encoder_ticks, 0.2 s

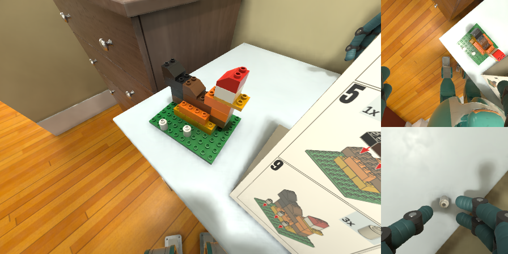R joints 83 84 -90 89 -80 66 -150, 470 -448 69, -1 0 -100, 98 -18 -1, 27, tips 0 -23 145, 12 22 146, -12 22 146. L joints 109 60 -49 114 -61 112 -4, 349 131 389, 0 0 -100, 0 -100 0, 126, tips 0 75 145, 12 -74 147, -12 -74 147. Torso joints 465. Base. Head -4 54. Camera 180 -5 223, 59 -4 -81, -7 -100 0
2988,3007,1027,3056,1133,2798,347,27,0,-23,145,12,22,146,-12,22,146,3285,2734,1491,3341,1349,3317,2006,126,0,75,145,12,-74,147,-12,-74,147,465,0,0,2048,2005,2663

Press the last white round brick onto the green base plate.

2971,2999,1024,3043,1122,2777,346,27,0,-23,145,12,21,146,-12,21,147,3285,2735,1490,3341,1349,3317,2006,126,0,75,145,12,-74,147,-12,-74,147,465,0,0,2048,2004,2663
